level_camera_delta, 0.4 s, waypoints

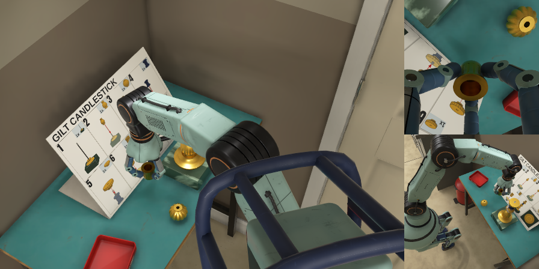R -147 1019 739, 1 100 -1, -19 -1 -98, 29, tips 0 -23 146, 19 10 146, -19 11 146. Base. Camera 1144, 0 76 65, 100 0 0

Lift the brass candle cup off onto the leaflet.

R495577496501506501486t500515493i484489491m518489490 B500500500
